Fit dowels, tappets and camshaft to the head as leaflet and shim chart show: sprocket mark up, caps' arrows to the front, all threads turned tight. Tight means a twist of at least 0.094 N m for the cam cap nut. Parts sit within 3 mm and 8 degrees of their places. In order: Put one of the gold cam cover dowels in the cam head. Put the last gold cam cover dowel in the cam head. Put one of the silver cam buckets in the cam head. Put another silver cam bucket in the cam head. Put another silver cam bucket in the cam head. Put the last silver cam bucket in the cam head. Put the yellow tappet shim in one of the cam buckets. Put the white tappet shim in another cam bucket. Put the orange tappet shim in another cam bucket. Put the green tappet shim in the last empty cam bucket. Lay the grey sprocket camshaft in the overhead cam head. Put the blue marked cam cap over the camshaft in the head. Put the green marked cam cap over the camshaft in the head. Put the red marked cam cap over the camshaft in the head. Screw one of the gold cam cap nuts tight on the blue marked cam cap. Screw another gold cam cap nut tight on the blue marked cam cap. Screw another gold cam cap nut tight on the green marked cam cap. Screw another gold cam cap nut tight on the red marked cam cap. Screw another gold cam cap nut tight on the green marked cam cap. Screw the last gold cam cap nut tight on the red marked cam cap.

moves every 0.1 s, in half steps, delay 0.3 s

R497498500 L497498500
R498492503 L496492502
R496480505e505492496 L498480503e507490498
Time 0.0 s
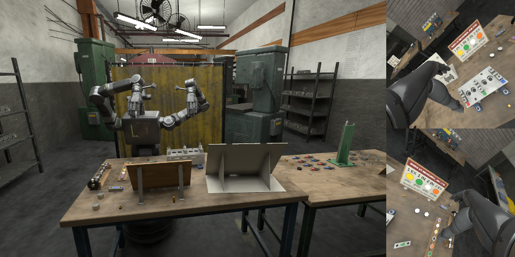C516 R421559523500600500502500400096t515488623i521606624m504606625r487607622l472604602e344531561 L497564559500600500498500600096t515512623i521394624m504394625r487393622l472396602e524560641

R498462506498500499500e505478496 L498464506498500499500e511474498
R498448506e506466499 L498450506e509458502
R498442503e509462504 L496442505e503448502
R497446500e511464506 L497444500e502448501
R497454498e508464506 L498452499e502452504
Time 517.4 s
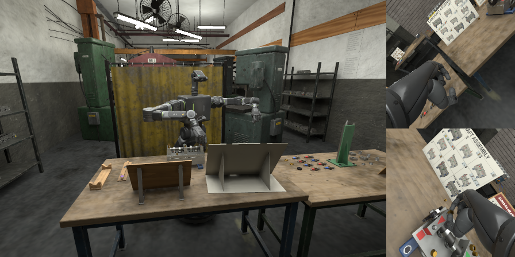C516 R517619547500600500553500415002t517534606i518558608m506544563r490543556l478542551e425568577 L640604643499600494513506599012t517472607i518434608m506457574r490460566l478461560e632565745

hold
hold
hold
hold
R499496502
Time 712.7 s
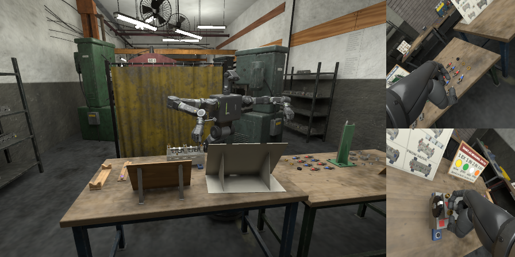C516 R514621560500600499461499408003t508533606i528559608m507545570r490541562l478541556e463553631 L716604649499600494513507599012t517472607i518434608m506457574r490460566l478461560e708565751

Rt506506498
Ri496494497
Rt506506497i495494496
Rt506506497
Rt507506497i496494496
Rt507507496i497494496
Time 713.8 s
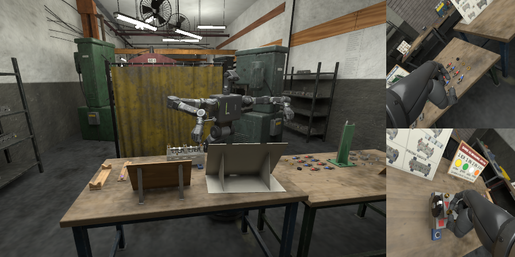C516 R514621561500600499461499408002t516534607i520557608m507545570r490541562l478541556e463553631 L715604649499600494513507599012t517472607i518434608m506457574r490460566l478461560e708565751

Rt501498499i499505500
Rt499498499i502504500
Rt494500500i506501500
Rt490502500i509498500
Rt491503500i508496500
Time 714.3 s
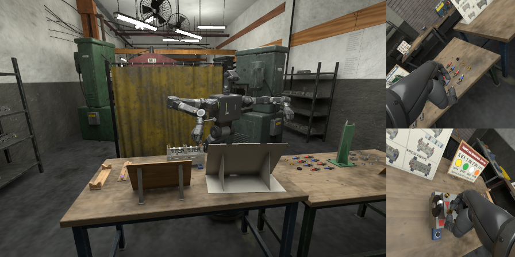C516 R514621561500600499461500408006t518532606i518561608m507545570r490541562l478541556e463553631 L716604649499600494513507599012t517472607i518434608m506457574r490460566l478461560e708565751

Rt496503499i503495499
Rt502506499i498493498
Rt506509498i495491497
R501500498t507507499
Ri496494497
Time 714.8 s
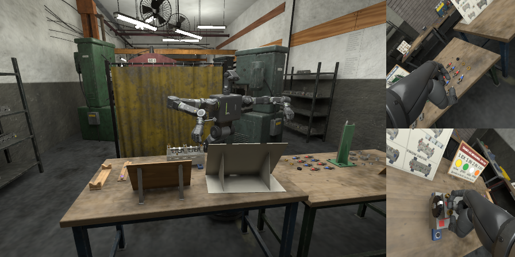C516 R514621560500600499461499408001t508535606i528557607m507545570r490541562l478541556e463553631 L716604649499600494513507599012t517472607i518434608m506457574r490460566l478461560e708565751

hold
Rt506505497i495494496
Rt507506496
Rt507506496
Rt507507496i498493496
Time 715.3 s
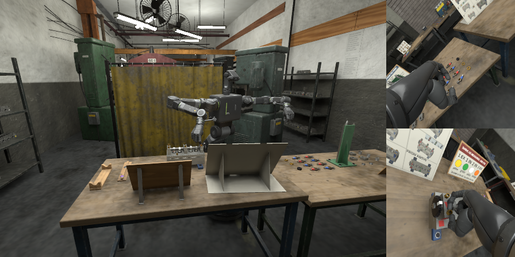C516 R514620561500600499461499408000t511536607i526556608m507545570r490541562l478541556e463553631 L716604649499600494513507599012t517472607i518434608m506457574r490460566l478461560e708565751

Ri498493496
Rt506508496
Rt503500499i498501499
Rt503499499i499503500
Rt502498499i499505500
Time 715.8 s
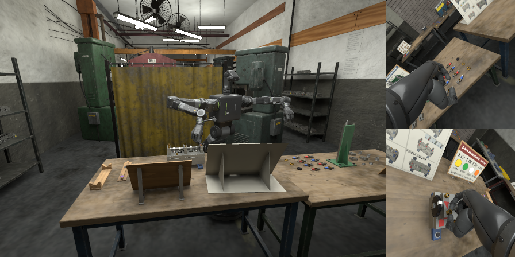C516 R514621561500600499461499408002t515534607i520557608m507545570r490541562l478541556e463553631 L716604649499600494513507599012t517472607i518434608m506457574r490460566l478461560e708565751

Rt501498499i501504500
Rt496500500i505502500
Rt491501500i508499500
Rt490502500i509497500
Rt494503500i505496500
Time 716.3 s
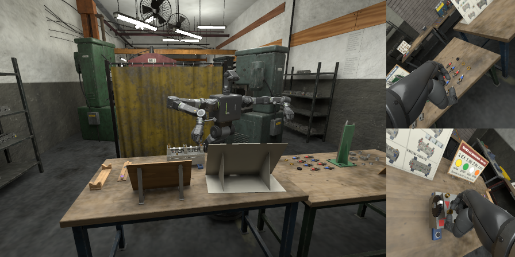C516 R514621561500600499461500408007t518532606i518561608m507545570r490541562l478541556e463553631 L716604649499600494513507599012t517472607i518434608m506457574r490460566l478461560e708565751

Rt500505499i500494499
Rt505508498i496491497
Rt506509497i495491496
Rt506506498
Rt506505498
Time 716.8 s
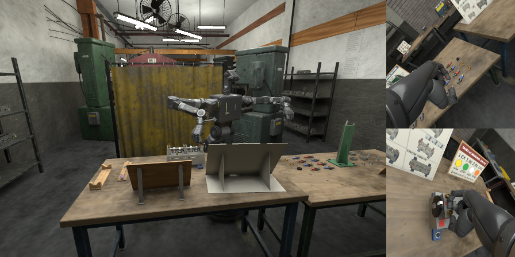C516 R514621560500600499461499408000t509536606i527556607m507545570r490541562l478541556e463553631 L716604649499600494513507599012t517472607i518434608m506457574r490460566l478461560e708565751

Ri495494496
Rt506505497i494494496
Rt507506497
Rt507507496i496493496
Rt507507496
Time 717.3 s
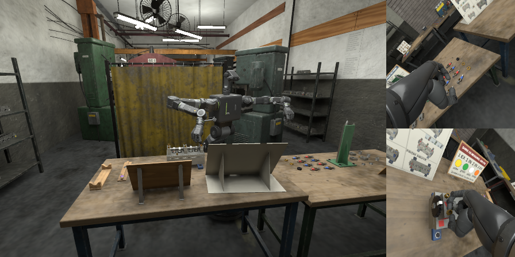C516 R514621561500600499461499408000t512536607i526556608m507545570r490541562l478541556e463553631 L716604649499600494513507599012t517472607i518434608m506457574r490460566l478461560e708565751

Rt506508496i498493496
hold
Rt502500499i499502499
Rt502498499i499505500
Ri500505500
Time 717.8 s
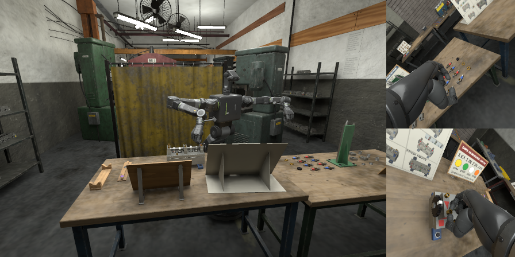C516 R514621561500600499461499408002t517534607i518557608m507545570r490541562l478541556e463553631 L716604649499600494513507599012t517472607i518434608m506457574r490460566l478461560e708565751

Rt498499499i503503500
Rt493500500i507500500
Rt490502500i509497500
Rt492503500i507496500
Rt497504499i502495499
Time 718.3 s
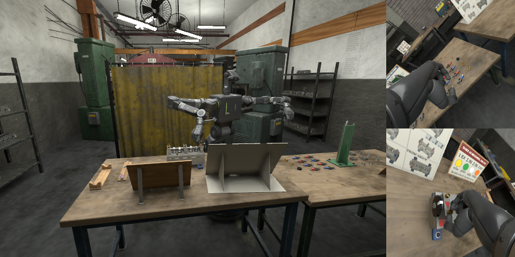C516 R514621561500600499461499408007t517532606i520562608m507545570r490541562l478541556e463553630 L716604649499600494513507599012t517472607i518434608m506457574r490460566l478461560e708565751

Rt503507499i497493498
Rt506509498i495491497
Rt506506498
Ri496493497
Rt506505497i495494496
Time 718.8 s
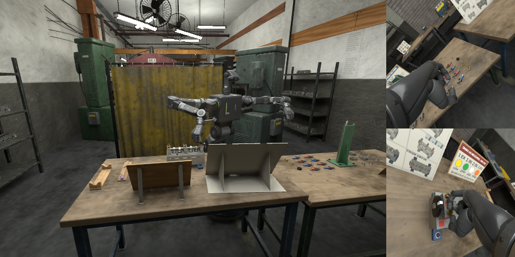C516 R514621560500600499461499408000t509536605i527556607m507545570r490541562l478541556e463553631 L716604649499600494513507599012t517472607i518434608m506457574r490460566l478461560e708565751

Rt506505497
Rt507506497
Rt507507496i496493495
Rt507507496
Ri497493496
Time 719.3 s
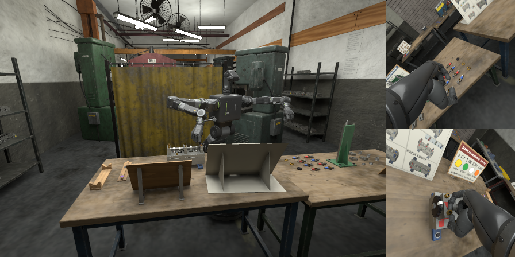C516 R514620560500600499461499408000t512535607i524556608m507545570r490541562l478541556e463553631 L716604649499600494513507599012t517472607i518434608m506457574r490460566l478461560e708565751

Rt505508496
Rt502500500i500501500
Rt502499499i500504499
Rt501498499i499505500
Rt499498499i501503500
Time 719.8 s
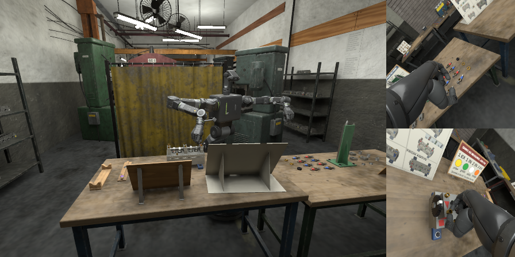C516 R514621561500600499461499408002t518534606i518557608m507545570r490541562l478541556e463553631 L716604649499600494513507599012t517472607i518434608m506457574r490460566l478461560e708565751

Rt494500500i505501500
Rt491502500i509498500
Rt490503500i508497500
Rt495503500i504495500
R501500498t501505499i499493498
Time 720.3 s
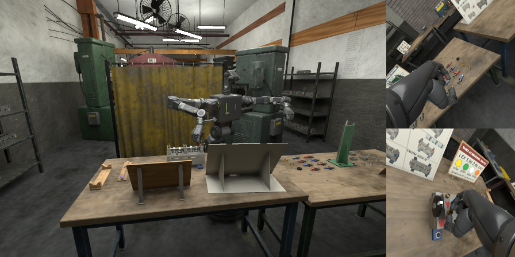C516 R514621560500600499461499408007t515532606i522561608m507545570r490541562l478541556e463553631 L716604649499600494513507599012t517472607i518434608m506457574r490460566l478461560e708565751

Rt505508498i495491497
Rt506509497i495492496
Rt506505498i496493497
hold
Rt507505497i496493496
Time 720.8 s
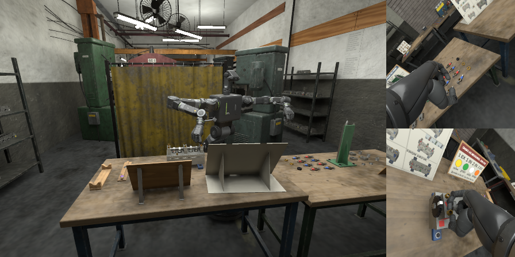C516 R514621560500600499461499408000t510537606i526555608m507545570r490541562l478541556e463553631 L716604649499600494513506599012t517472607i518434608m506457574r490460566l478461560e708565751

Ri495494496
Rt507506497
Rt507507496i496493495
Ri498493496
Rt505508496
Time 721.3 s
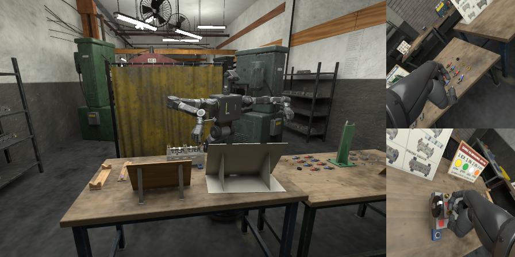C516 R514621561500600499461499408001t513535607i523557609m507545570r490541562l478541556e463553631 L716604649499600494513507599012t517472607i518434608m506457574r490460566l478461560e708565751

Rt504508496
Rt502499499i499502499
Rt502498499i499505499
Rt501498500
Rt496499500i503502500
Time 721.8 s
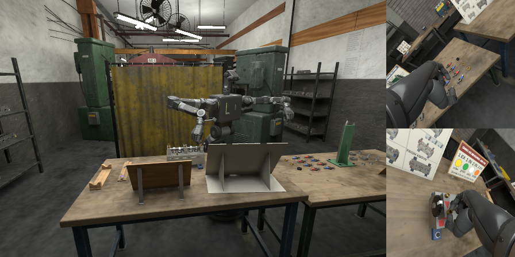C516 R514621561500600499461499408002t518534606i519557608m507545570r490541562l478541556e463553631 L716604649499600494513507599012t517472607i518434608m506457574r490460566l478461560e708565751

Rt492501500i508499500
Rt490502500i510497500
Rt493503500i506496500
Rt498505499i501494499
Rt503507498i496492498
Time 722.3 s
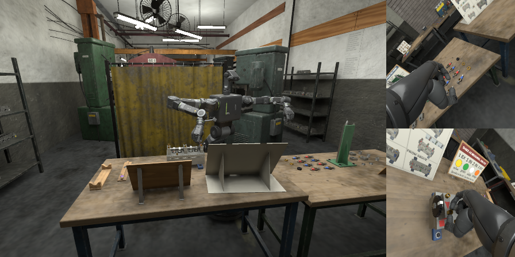C516 R514621561500600499461499408006t515532606i522561608m507545570r490541562l478541556e463553630 L716604649499600494513507599012t517472607i518434608m506457574r490460566l478461560e708565751

Rt506509498i495491497
Rt506505499i495493497
Rt506505498
Rt506505497
R503502500t507505497i496494496
